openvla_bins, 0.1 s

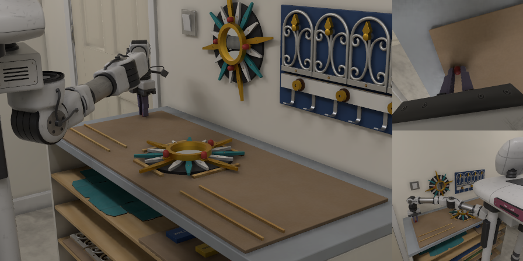R -186 -66 2125, 3 95 30, 55 24 -80, 16. Base. Camera 569, -3 -96 -29

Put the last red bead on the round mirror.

128 126 127 128 128 128 1 128 128 128
